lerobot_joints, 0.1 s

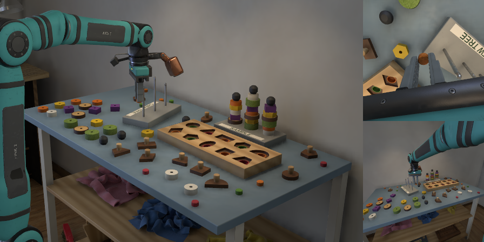R joints -37 0 102 0 78 37, 531 354 943, 0 0 -100, 1 100 0, 19. Camera 119 -1398 1512, 29 89 -34, 95 -31 1
{"j1.pos": -36.8, "j2.pos": -0.5, "j3.pos": 102.1, "j4.pos": 0.3, "j5.pos": 78.3, "j6.pos": 37.2, "grip.pos": 17}

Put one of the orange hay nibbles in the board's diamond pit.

{"j1.pos": -30.5, "j2.pos": -1.5, "j3.pos": 103.7, "j4.pos": -0.2, "j5.pos": 77.7, "j6.pos": 30.9, "grip.pos": 14}
